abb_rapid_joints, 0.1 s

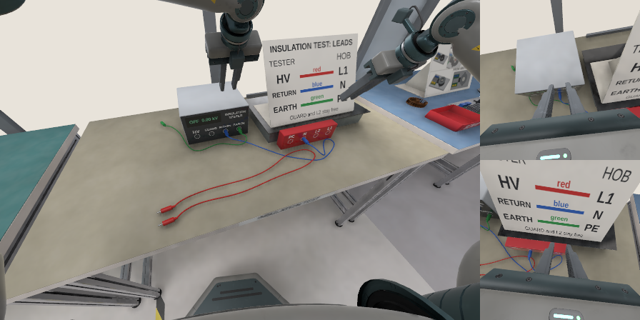R joints 86 69 -55 109 -97 90 26, 627 -435 205, 55 11 -83, 20 -98 0, 30. L joints 127 7 -108 91 -86 79 92, 677 -26 237, 53 11 -84, 20 -98 0, 30. Torso joints 578. Base. Camera 134 -11 453, 68 -7 -73, -10 -99 0
T_ROB_R: MoveAbsJ [85.7,69.3,-54.5,109.5,-96.9,90.0,26.0], vmax, fine, tool0;
T_ROB_R: g_MoveTo 29.6;
T_ROB_L: MoveAbsJ [127.3,7.3,-107.7,90.6,-86.3,79.1,91.9], vmax, fine, tool0;
T_ROB_L: g_MoveTo 29.6;
Set_torso [578.3];
Set_base [0.0,0.0,0.0];

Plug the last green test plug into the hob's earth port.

T_ROB_R: MoveAbsJ [85.7,69.3,-54.5,109.4,-97.0,90.1,26.0], vmax, fine, tool0;
T_ROB_L: MoveAbsJ [128.8,12.5,-107.1,88.7,-85.1,80.7,84.5], vmax, fine, tool0;
Set_base [-0.1,0.0,0.0];
